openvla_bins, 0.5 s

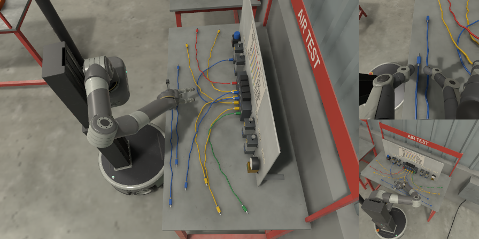R -47 -144 1591, 6 -20 98, 100 -4 -7, 20, tips 0 -23 176, 30 125 157, 0 21 178, -30 125 157. Base. Camera 1368, -8 -49 -87

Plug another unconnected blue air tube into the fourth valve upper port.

128 119 152 128 129 129 34 128 128 128 128 128 128 128 128 128 128 128 128 128 128 128
